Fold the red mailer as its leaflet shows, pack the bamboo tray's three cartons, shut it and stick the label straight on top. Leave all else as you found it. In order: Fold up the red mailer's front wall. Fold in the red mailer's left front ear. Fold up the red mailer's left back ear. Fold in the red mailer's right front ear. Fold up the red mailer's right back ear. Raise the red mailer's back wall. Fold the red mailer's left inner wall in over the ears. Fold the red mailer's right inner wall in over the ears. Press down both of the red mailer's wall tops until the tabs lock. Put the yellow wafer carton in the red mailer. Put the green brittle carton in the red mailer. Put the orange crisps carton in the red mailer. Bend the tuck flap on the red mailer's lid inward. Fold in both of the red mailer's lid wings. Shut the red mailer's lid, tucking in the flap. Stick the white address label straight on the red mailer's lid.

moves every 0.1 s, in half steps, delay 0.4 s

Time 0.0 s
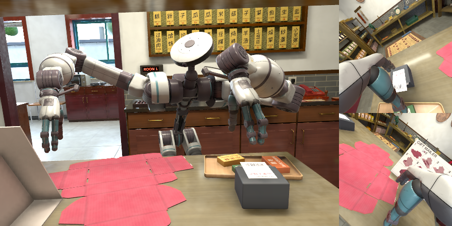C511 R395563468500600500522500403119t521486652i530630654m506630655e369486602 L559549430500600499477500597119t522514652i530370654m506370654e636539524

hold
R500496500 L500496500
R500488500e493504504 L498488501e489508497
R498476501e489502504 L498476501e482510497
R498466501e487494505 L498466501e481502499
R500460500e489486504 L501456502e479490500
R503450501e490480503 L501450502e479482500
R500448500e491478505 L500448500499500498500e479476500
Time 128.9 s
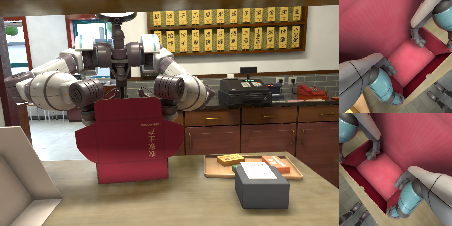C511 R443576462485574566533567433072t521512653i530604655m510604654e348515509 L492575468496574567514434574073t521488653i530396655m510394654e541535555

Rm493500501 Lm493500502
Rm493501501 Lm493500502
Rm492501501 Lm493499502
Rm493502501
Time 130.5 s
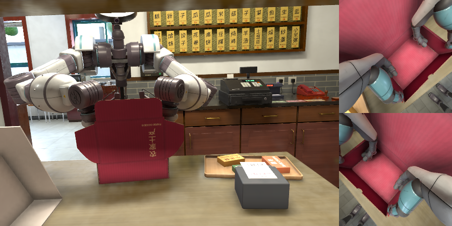C511 R443578462488575565530565430059t522517653i529593654m508601654e347516509 L493577468497576565513436576058t523482653i530405654m508401654e544533556

R504500503486488497500t496506500m497505501 L496498497486510499500t495495500
R501494504478490496500t496507500e468488506 L498492498480508500500t497495500i500502500m500502499
R499488506473492494500t497506500i500498500m501499500 L500486502473506501500t498491500i500504500m501505499
R499486506465494491500t498509500i500496500m502495499 L499484504465506501500
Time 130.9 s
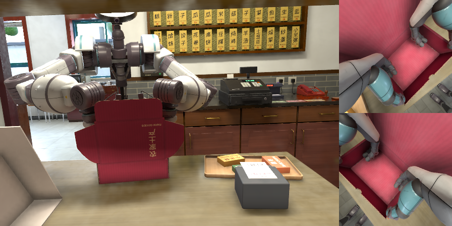C511 R444579462486577563532564430070t524510653i530601655m506599654e347516509 L492578468499577564514437576070t524490653i530399655m507399655e544533556

R499488506462496488500 L501488504461504502500m501503500
R497492505462498486500t498503500i500502500m501500500 L501492504459504502500
R497498504468498487500t498503500 L499496504465504503500t497498500i500496500m500498500
R499504504475498491500 L499502504473502503500m500497500
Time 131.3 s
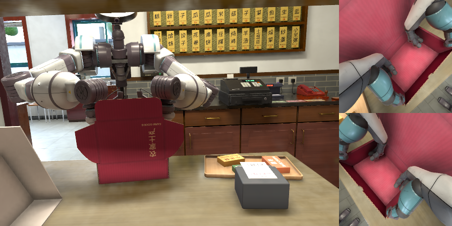C511 R444577462483584552538554425070t523512653i530601655m504603655e343514510 L492576467503584554518446582068t524488653i530401655m505399654e547534559

R500508502485498495500t497503500m500501500 L502508502483502503500t497497500
Rt497504500 Lt497497500
Lt496496500
R501502496500500500500 L501504496500500500500
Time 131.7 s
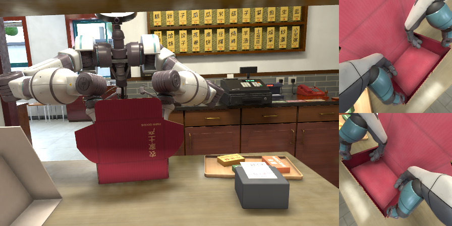C511 R444574462488594531542533415066t523513653i530599655m506600654e333514513 L492573467503594533520467592064t524487653i530403655m506402654e556537569

Rt497505500
Lt497496499
hold
hold
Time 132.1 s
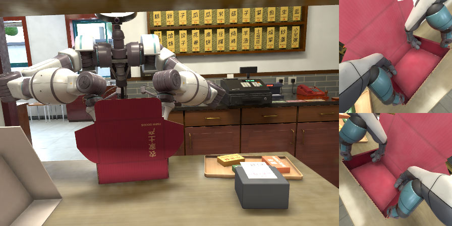C511 R444573462491597524543525413068t522513653i530601655m506601655e331514514 L491572467502597524521476595068t523487653i530399655m506399654e558538572

R498510498495498497500 L500508502496502501500t499497500
R496514497493498494500 L499514504494504501500t500497500
R496522497495500497500t500503500 L499522504494504501500
R498530498 L500530502t501498500
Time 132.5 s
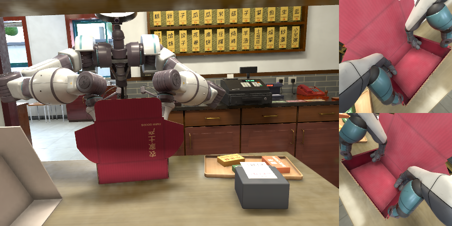C511 R444573461490597524543526413066t520515653i530601655m506601655e331514514 L492572467502597525520475595066t520485653i530399655m506399654e558538571

R498536498t499504500 L500536500
R498538498 L502540498t502499501
R496538499 L502538500
R496536499t500506500 Lt503498501
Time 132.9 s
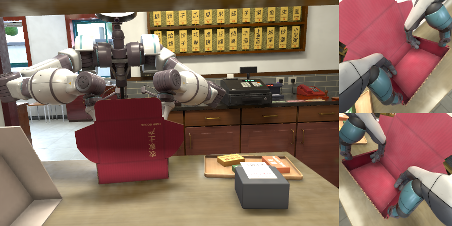C511 R444573461492597521543522413067t521514653i530601655m506601655e330515515 L491572467503598522522478595065t519484653i530399655m506399654e558538573

Lt503497501
Rt500507501
Rt500508501 Lt504496502
Rt500509501
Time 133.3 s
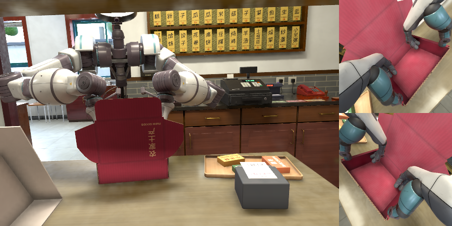C511 R445573461491597523543524413068t521513653i530601655m506601655e331515514 L491572467503597524522476595066t519486652i530399655m506399654e557538571

Rt500510500
Rt500512500 Lt504494501
Rt500513500
R496530497491498494500t500513500 L502532500t504493500
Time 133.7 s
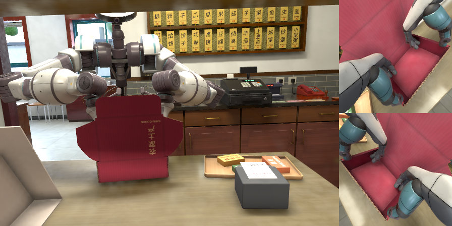C511 R445574461491597524543525413070t521511653i530601655m506601655e332515514 L491572467504597524522475595067t520487653i530399655m506399654e557538571

R496516497491496494500t500514500 L502518500491504502500
R496504497493494494500t500514500 L500504502491506502500t504493500
R498490498493492494500t500512499 L498490502491506502500
R500482498493492496500 L498482502493506503500t504497500
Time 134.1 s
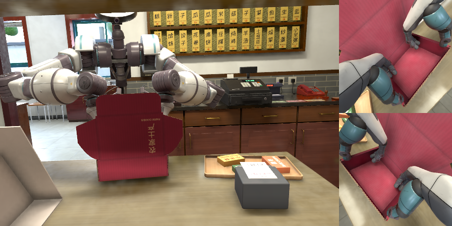C511 R445574461490597524543526413070t521511653i530601655m506601655e332515514 L491572467504597525522475594068t521488654i530399655m506399654e557538571

R502484500t500503499 L498484500t501500500
Rt500493500 Lt498504499
Rt500490501 L500504502
Lt497504500
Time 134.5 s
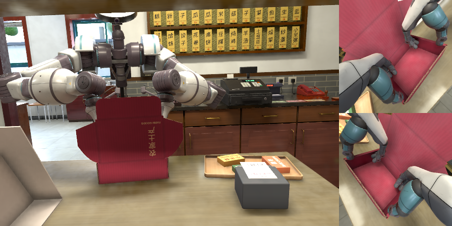C511 R444573461491597522546524414061t521520654i530601655m506601655e330515515 L491571467504597523525476594062t523482654i530399655m506399654e558538572

hold
Rt500498500 Lt499501500
R500506502 L498508502
L498510502
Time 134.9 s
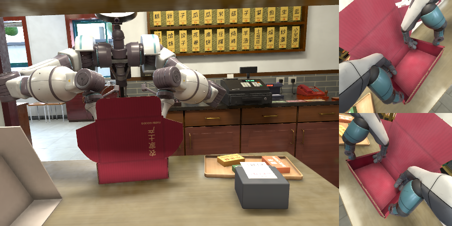C511 R445570461491598520548521415061t521519653i530601655m506601655e329514515 L491569467504598521526479594064t523484653i530399655m506399654e559537572

L500508500
hold
hold
hold
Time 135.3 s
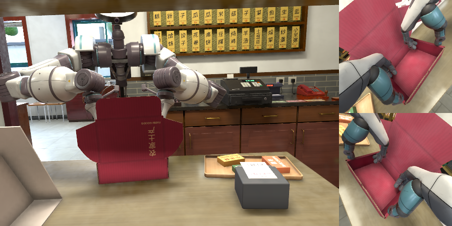C511 R445570461491598520548521415066t521515653i530601655m506601655e329514515 L491569467504598521526479594066t522485653i530399655m506399654e559537572

R498484512e492488500 L498484512t500503500i500497500m500497500
R496466522e486480499 L498464522t500506500i500493500m500493500
R491456525498500500500e481480502 L503454527498500502500t500510500i500490500m500490500
R485468525496502499500e478488508 L508464528496500501500t500511500i500489500m500489500
R479470520492502498500 L518470524492500500500t500512500i500489500m500489500
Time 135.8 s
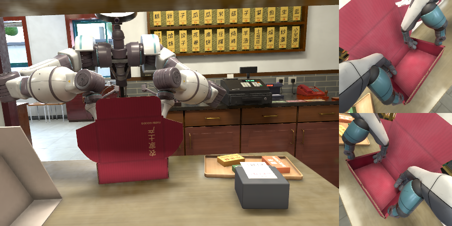C511 R445570461491598520548521415066t521515653i530601655m506601655e329514515 L491570467504598521526479594066t522485653i530399655m506399654e559537572

R472474517490500498500 L527476520490500500500t500511500i500489500m500489500
R460478514489498496500 L534488515490504500500t500508500
R449476510487496493500 L540492506492508500500
R433474509486490491500 L551496498494518501500t500502500
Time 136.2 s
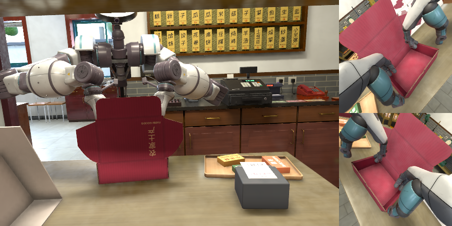C511 R443563466492598518547519414066t521515653i530601655m506601655e325510516 L492561472504598519526481595085t521494653i530389655m506389654e562535575

R417476507484484489500e399480565 L562498494494526501500
R403478505482480486500e387474583 L567500493494530501500
R398480501480478486500e387474593 L569500492496534499500
R408484500482480486500e404474589 L569498492496536499500
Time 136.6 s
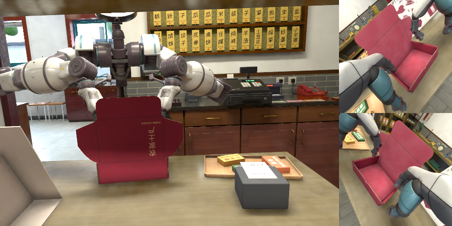C511 R435557468495599509549510413066t521515653i530601655m506601655e315508521 L498558475504599511529488595107t521506653i530378655m506379654e568534582

R427492497488484489500 L571502494496536501500
R460492496 L571500494494534501500
R488500500498498498500 L570504496494532499500
L568506498496530499500
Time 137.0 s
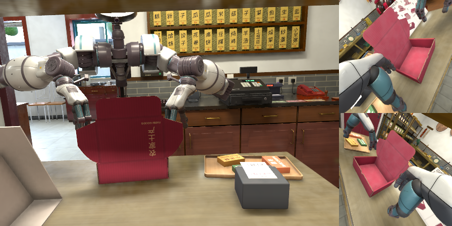C511 R417551468504600495560494421066t521515653i530601655m506601655e292504537 L512557473506600506549492587108t521507653i530378655m506378654e574530588

R500502498 L566506499496530501500e510486510
L563506501494528501500
L561508502494528499500
L560512504496528499500
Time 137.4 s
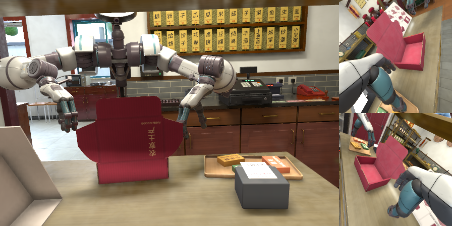C511 R407550468509599489566486426066t521515653i530601655m506601655e283501547 L527557472507600500569495572108t521507653i530378655m506378654e577528592

L561514502496526499500
L559518502496526499500
L557524501496526499500
L555528501494526499500
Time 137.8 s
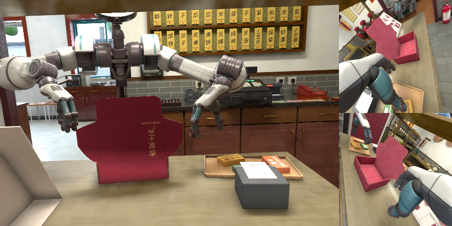C511 R407550468509599489565486426066t521515653i530601655m506601655e283500547 L540558472506600494583498556108t521507653i530378655m506378654e579525594

L551528500494522499500
L530520502498514500500
L512508500
hold
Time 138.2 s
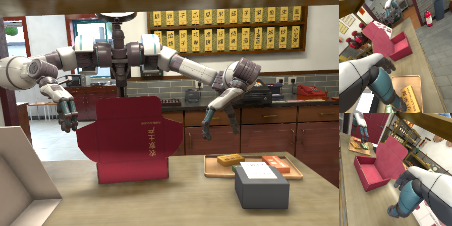C511 R407550468509599489565486426066t521515653i530601655m506601655e283500547 L553562472505599490592500539108t521507653i530378655m506378654e579525593

hold
hold
hold
R502500500 L500498500
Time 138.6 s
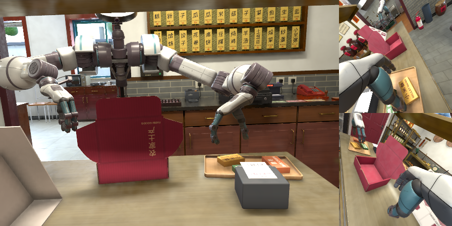C511 R407550468509599489565486426066t521515653i530601655m506601655e283500547 L560566472503599487596501528108t521507653i530378655m506378654e578526592

R500498500 L500496500
hold
R500498500
hold
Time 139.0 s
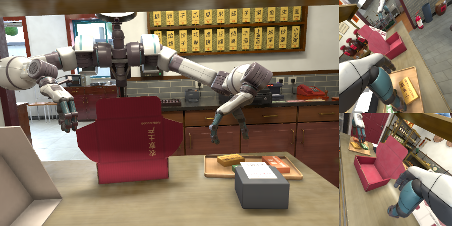C511 R407550468509599489565486426066t521515653i530601655m506601655e283500547 L559566472504599487596500528108t521507653i530378655m506378654e578526592

hold
L502530500
L504560501
L504572503e494520507
L504560501
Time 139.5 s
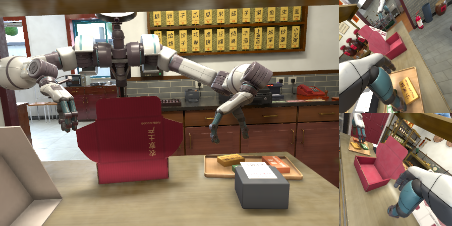C511 R407550468509599489565486426066t521515653i530601655m506601655e283500547 L559565472504599487596500528108t521507653i530378655m506378654e578525592

L502548500
L500544500
L500538500
L500530500
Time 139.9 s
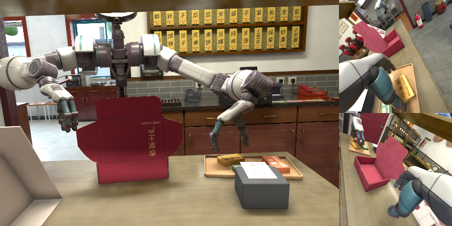C511 R407550468509599489565486426066t521515653i530601655m506601655e283500547 L560575472503599487596500528108t521507653i530378655m506378654e577529593

L500516500
hold
hold
hold
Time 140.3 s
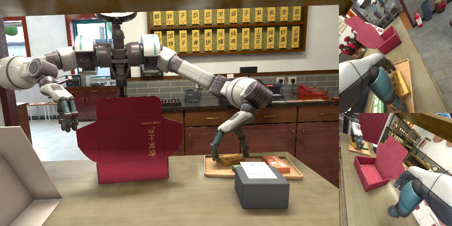C511 R407550468509599489565486426066t521515653i530601655m506601655e283500547 L560584472503599487596500528108t521507653i530378655m506378654e576532593

hold
Lt500496500i500503500m500504500
Lt500495500i500505500m500505500
Lt500495500i500505500m500505500
Lt500495500i500505500m500505500
Lt500495500i500505500m500505500
Lt500495500i500505500m500505500
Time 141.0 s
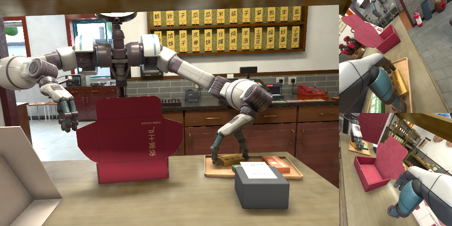C511 R407550468509599489565486426066t521515653i530601655m506601655e283500547 L560586472504599487596500528108t521507653i530378655m506378654e575533593

Lt500495500i500505500m500505500
Lt500495500i500505500m500505500
Lt500501500i499500500m500501500
Lt500497500i500502500
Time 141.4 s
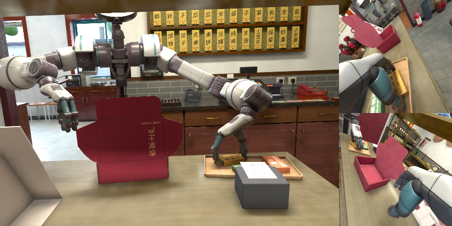C511 R407550468509599489565486426066t521515653i530601655m506601655e283500547 L560586472504599487596500528094t522500653i530385655m506385654e575533593

Lt500492501i500504501m500501500
Lt500489501i500506501m500502500
Lm500503500
Lt500491500i500506500m500504500
hold
Li500506500
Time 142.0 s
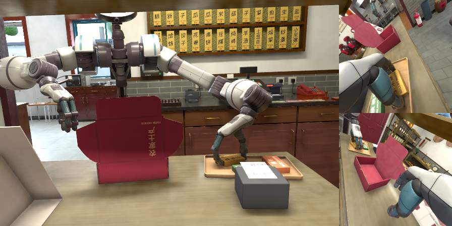C511 R407550468509599489565486426066t521515653i530601655m506601655e283500547 L560586472504599487596500528087t522497653i530389655m506389654e575533593

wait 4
L500488500
L500474500
L500458500
L498448500
L484428499
L465414499e513470497
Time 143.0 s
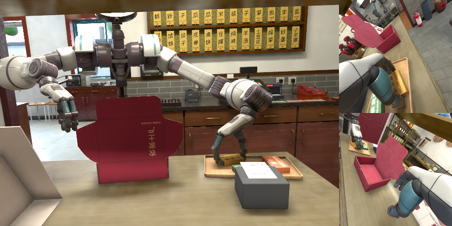C511 R407550468509599489565486426066t521515653i530601655m506601655e283500547 L560586472504599487596500528083t521494653i530390655m506390655e575532593

L443410499500502500500
L429420500500504500500
L416446501500506500500
L408470500502506500500
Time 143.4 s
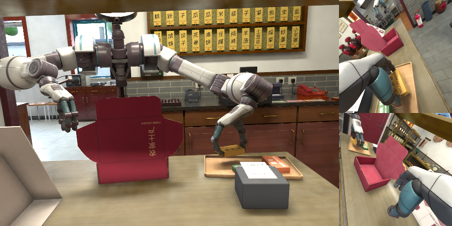C511 R407550468509599489565486426066t521515653i530601655m506601655e283500547 L559574472504599487596500529083t521494653i530390655m506390655e577529593

L398488497502506502500
L393492494500506502500
L391496492500506502500e477512471
L390500490500506502500
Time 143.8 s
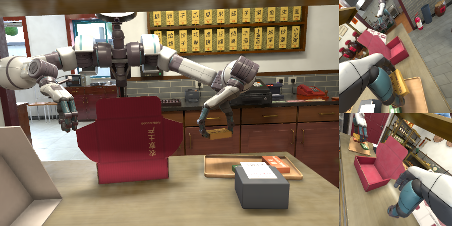C511 R407550468509599489565486426066t521515653i530601655m506601655e283500547 L545558472504599486597500526083t521494653i530390655m506390655e578525591

L391502486500506500500
L389504483500506500500
L389504483500506502500
L393508486500506502500
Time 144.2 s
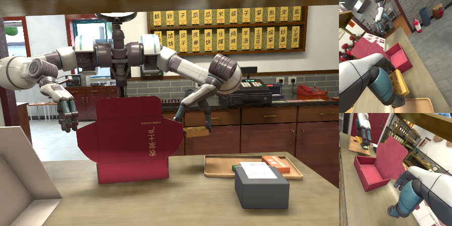C511 R407550468509599489565486426066t521515653i530601655m506601655e283500547 L523556471503599486598500522083t521494653i530390655m506390655e573528585

L401508486500506500500e458510457
L409508485500506500500e459506459
L419512487500506500500
L427516489
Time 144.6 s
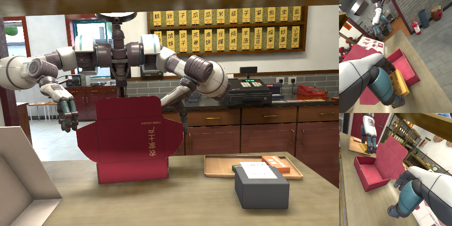C511 R407550468509599489565486426066t521515653i530601655m506601655e283500547 L500557468502599487598500518083t521494653i530390655m506390655e565531576

L435520491500504502500
L443520490498504502500
L466514495
L488504500
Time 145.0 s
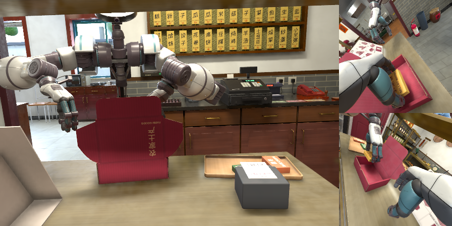C511 R407550468509599489565486426066t521515653i530601655m506601655e283500547 L480559465502599487599499514083t521494653i530390655m506390655e556533567

hold
hold
L502526490
L502552480
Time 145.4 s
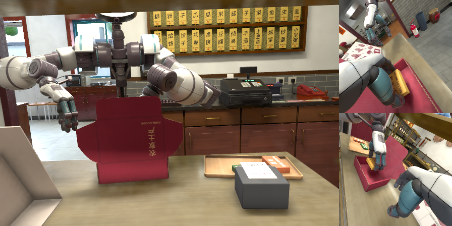C511 R407550468509599489565486426066t521515653i530601655m506601655e283500547 L468563463502599486599500511083t521494653i530390655m506390655e549536562

L501570484
L500566492
L500562498
L502552500
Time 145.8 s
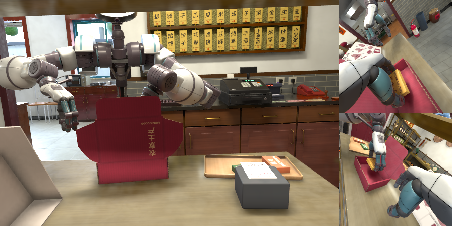C511 R407550468509599489565486426066t521515653i530601655m506601655e283500547 L469564463501599486599500512083t521494653i530390655m506390655e549537563

L500538502
L500528502
L500518498
L500512500
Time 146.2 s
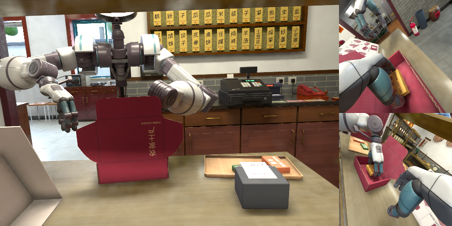C511 R407550468509599489565486426066t521515653i530601655m506601655e283500547 L469579460501599486599500511083t521494653i530390655m506390655e546542564

L500506500
hold
hold
hold
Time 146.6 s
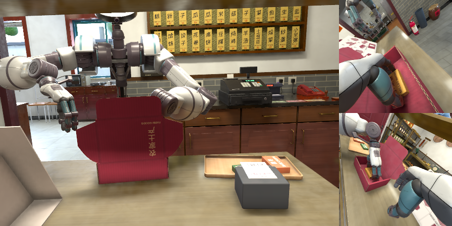C511 R407550468509599489565486426066t521515653i530601655m506601655e283500547 L469585460501599486599500512083t521494653i530390655m506390655e545545565

hold
Lt501494500i500504500m500502500
Lt500498500i500501500m500501500
Lt500501500i500499500m500499500
hold
Lt500501500i500499500m500499500
Li500499500m500499500
Lt500503500i500497500m500496500
Lt500507500i500492500m500493500
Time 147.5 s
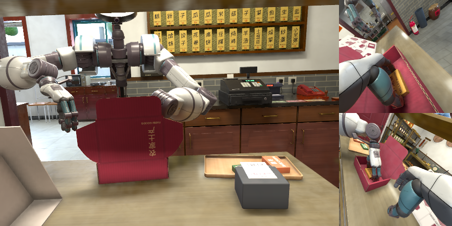C511 R407550468509599489565486426066t521515653i530601655m506601655e283500547 L469586460501599486599500512085t522495653i530389655m506390655e545545565

Lt500510500i500491500m500491500
Lt500506500i500494500
hold
hold
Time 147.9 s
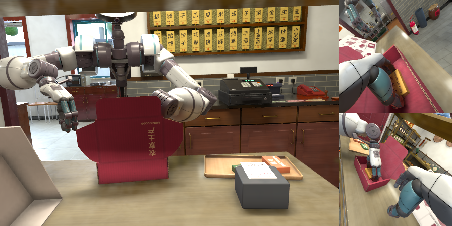C511 R407550468509599489565486426066t521515653i530601655m506601655e283500547 L469586460501599486599500512089t521497653i530387655m506388655e545545565

hold
L500498500e505494497
hold
L500496500
hold
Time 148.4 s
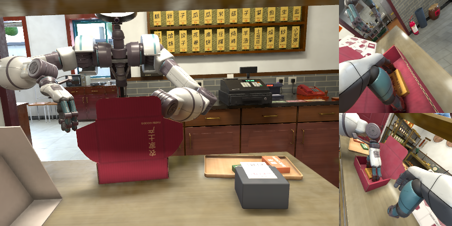C511 R407550468509599489565486426066t521515653i530601655m506601655e283500547 L469586460501599486599500512106t521505653i530379655m506379655e545545565

hold
hold
L500458502t500502500i500498500m500498500
L497414505t500504500i500496500m500496500
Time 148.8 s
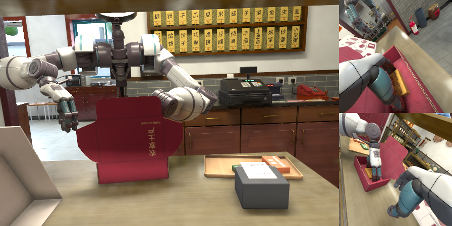C511 R407550468509599489565486426066t521515653i530601655m506601655e283501547 L469586460501599486599500511106t521505653i530379655m506379655e546544565

L496394507t500503500
L498412512
L512430511
L532448513
